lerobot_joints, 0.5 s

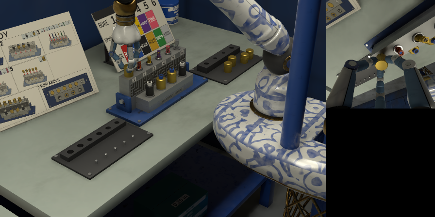R joints -54 39 -53 94 34 64 145, 525 143 165, 0 0 -100, -90 -44 0, 23, tips 0 -17 146, 18 10 147, -19 9 146. Torso joints 542. Base. Camera -531 1280 938, 54 -67 -52, -78 -62 -1
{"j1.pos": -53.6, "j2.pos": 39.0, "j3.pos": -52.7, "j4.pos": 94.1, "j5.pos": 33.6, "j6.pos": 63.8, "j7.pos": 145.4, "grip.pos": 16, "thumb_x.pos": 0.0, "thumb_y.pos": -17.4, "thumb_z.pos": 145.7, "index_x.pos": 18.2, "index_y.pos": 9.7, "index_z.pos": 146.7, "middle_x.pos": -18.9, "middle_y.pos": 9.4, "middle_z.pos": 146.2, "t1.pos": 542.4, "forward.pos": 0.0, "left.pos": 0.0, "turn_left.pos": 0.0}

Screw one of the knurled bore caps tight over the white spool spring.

{"j1.pos": -53.8, "j2.pos": 38.9, "j3.pos": -52.9, "j4.pos": 94.2, "j5.pos": 33.9, "j6.pos": 64.2, "j7.pos": 146.5, "grip.pos": 21, "thumb_x.pos": 0.0, "thumb_y.pos": -21.8, "thumb_z.pos": 146.1, "index_x.pos": 21.2, "index_y.pos": 11.5, "index_z.pos": 147.2, "middle_x.pos": -21.9, "middle_y.pos": 11.0, "middle_z.pos": 146.5, "t1.pos": 542.4, "forward.pos": 0.0, "left.pos": -0.2, "turn_left.pos": 0.0}
